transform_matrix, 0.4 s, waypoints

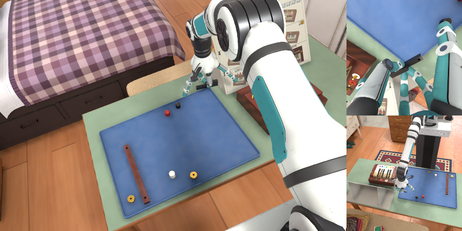R 739 -120 89, -1 -8 -100, 98 -18 1, 9, tips 0 -13 147, 101 -33 139, 7 10 146, -7 10 147, -102 -33 138. Base. Camera 46 195 826, 63 -14 -77, -36 -92 -13
matrix: 0.183 0.983 -0.008 0.739 0.980 -0.183 -0.082 -0.120 -0.082 0.007 -0.997 0.089; gripper: 0.009; thumb: 0.000 -0.013 0.147; index: 0.101 -0.033 0.139; middle: 0.007 0.010 0.146; ring: -0.007 0.010 0.147; little: -0.102 -0.033 0.138
base: 0.000 0.000 0.000

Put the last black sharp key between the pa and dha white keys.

matrix: 0.610 0.790 -0.059 0.684 0.787 -0.613 -0.072 -0.209 -0.093 -0.003 -0.996 0.115; gripper: 0.000; thumb: 0.000 -0.008 0.144; index: 0.099 -0.032 0.140; middle: 0.005 0.008 0.144; ring: -0.004 0.006 0.144; little: -0.098 -0.032 0.141
base: 0.000 0.000 0.001
